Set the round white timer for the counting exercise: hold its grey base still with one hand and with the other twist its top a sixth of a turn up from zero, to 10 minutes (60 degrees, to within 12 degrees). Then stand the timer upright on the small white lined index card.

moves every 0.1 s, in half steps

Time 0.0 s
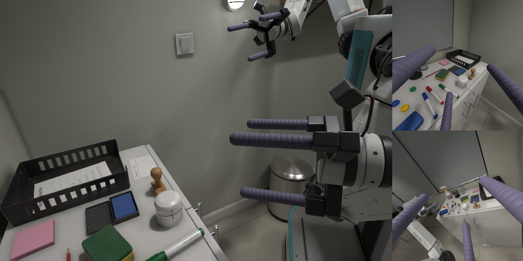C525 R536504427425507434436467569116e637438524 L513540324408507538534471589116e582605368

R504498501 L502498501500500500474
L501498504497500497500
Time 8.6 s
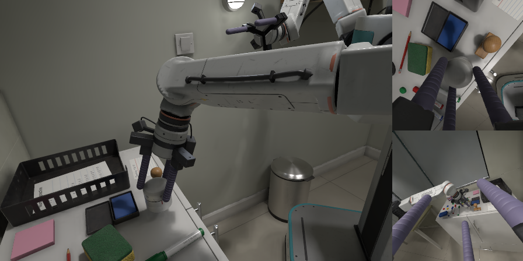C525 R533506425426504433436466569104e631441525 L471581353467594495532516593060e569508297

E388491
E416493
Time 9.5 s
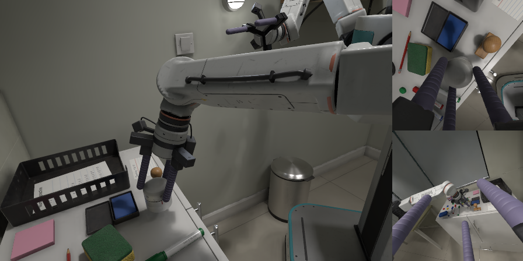C525 R533506425426504433436466569104e631441525 L471581353467594495532516593060e569508297

R507500487500500500486e483504494 L505474505
R508502467e468506486 L506448508
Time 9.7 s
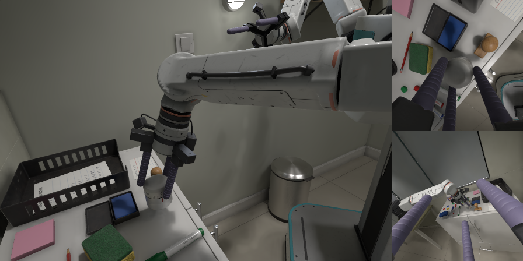C525 R534506422426504433437465569095e630441525 L472577354467594495532516593060e569508297

R500512449498500501500e449504455 L507424514503498497500
R487522433494498507500e431504428 L509412521508496492500e494486507
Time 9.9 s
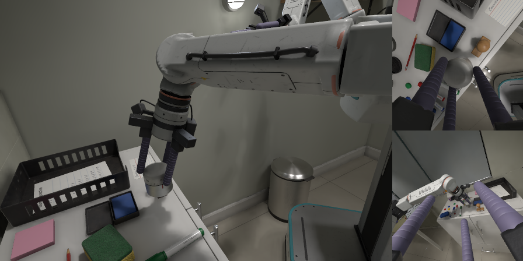C525 R533508417426502433437466569090e625441521 L472569356468595497531514594060e570506297

R477526433492496517500e406522428 L517404525514492485500e489480512
R471526443488496524500 L524404527522490479500
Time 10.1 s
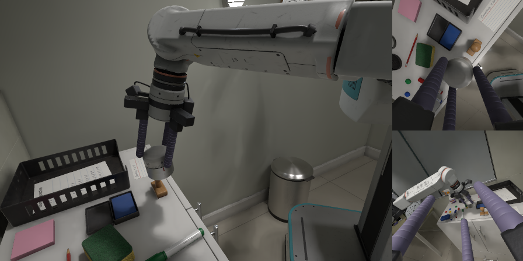C525 R529511409427495432438463570090e616443512 L474559358475597502529505596060e569505298

R468526461485496527500 L524406535524490477500
R467524475485496527500 L524414537524488477490
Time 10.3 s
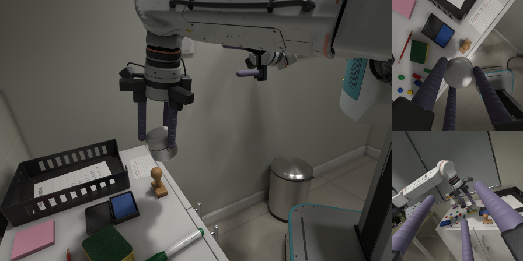C525 R525514405429483432441461571090e604449508 L476549362483598510525494597060e568501299

R465522481485494527500 L524418537522488477500
R463520483485494529500 L524422537524488477500
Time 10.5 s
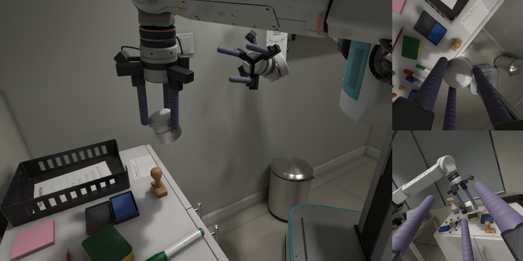C525 R521517403433472431443459572090e594457505 L479541366491598518520484597060e566498302

R463518485485494529500 L526424537524488477500
R462516487485496527500 L526424537524490477500
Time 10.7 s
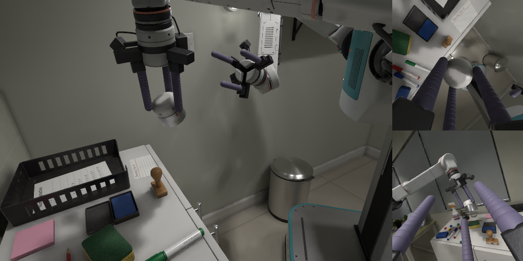C525 R516519401438461432447457573090e586467503 L481533369499596527513473595060e565495303

R459514490485496527500 L527422540524490477500
R457512492487494528500 L528420544524488477500
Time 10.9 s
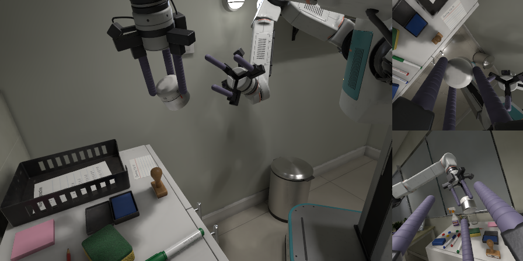C525 R511521399444451433450456574090e579476501 L484524374506593536507463593060e564493305

R452508493487494528500e458578469 L531418549524488477500
R450500492486496525500 L533420551522490479500
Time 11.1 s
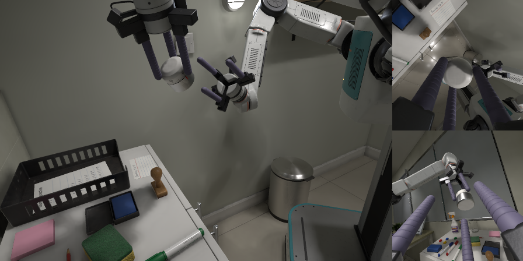C525 R505521398451443435453455576090e575485498 L487516379512589545499455589060e563491307

R457490492489498520500 L528434544518492484500
R468482494493498513500 L524454537513496489500
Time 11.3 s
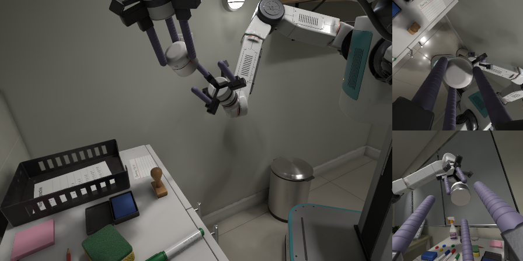C525 R501521397455438436455454577090e572491495 L489511383515586549495451587060e562489309

R486484499 L516476520508498494500
R500492502500500502500 L508490508
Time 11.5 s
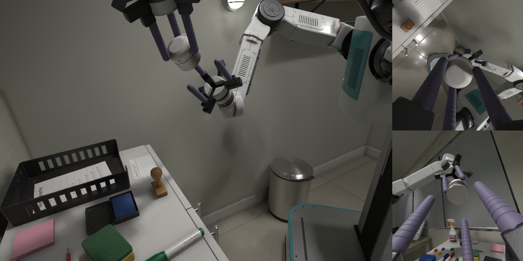C525 R499519397457436437455454577090e572492494 L491508385517584552493448585060e561489309

hold
hold
L502498500
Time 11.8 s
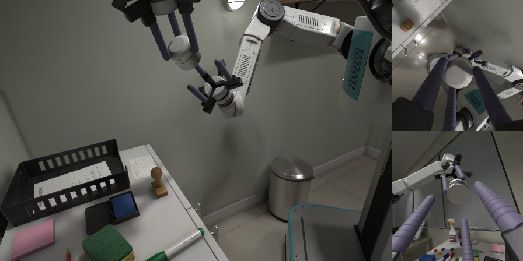C525 R499519397457436437456454577090e572492494 L491508386517584552493448585060e561489309

hold
R503496503
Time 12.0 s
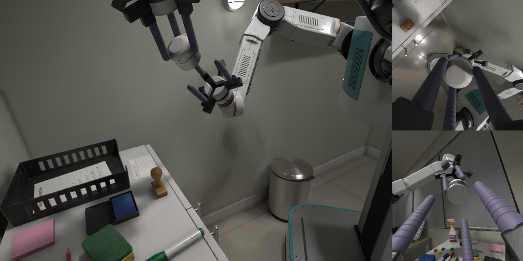C525 R499519397457436437456454577090e572492494 L490508385517584552493448585060e561489309

R505496503
hold
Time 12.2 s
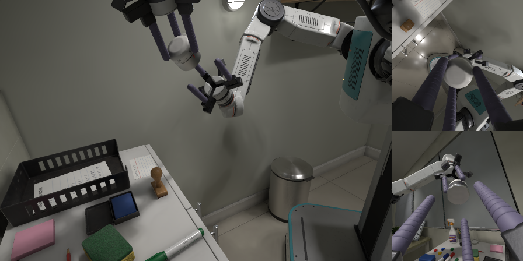C525 R499519397457436437456454577090e572492494 L490508385517584552493448585060e561489309

hold
hold
E506501
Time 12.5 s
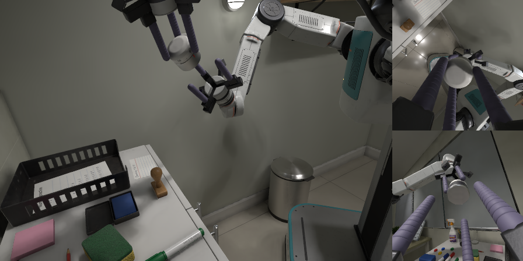C525 R499519397457436437456454577090e572492494 L490508385517584552493448585060e561489309

E524502
E551505
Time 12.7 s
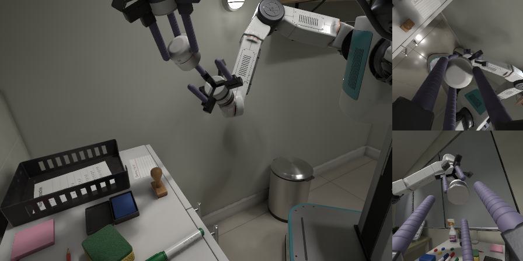C525 R499519397457436437456454577090e572492494 L490508385517584552493448585060e561489309

E581507
E609509
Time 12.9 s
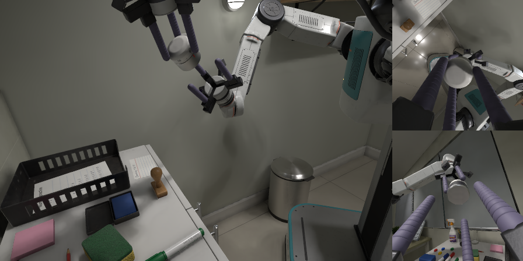C525 R499519397457436437456454577090e572492494 L490508385517584552493448585060e561489309

E633511
E650513
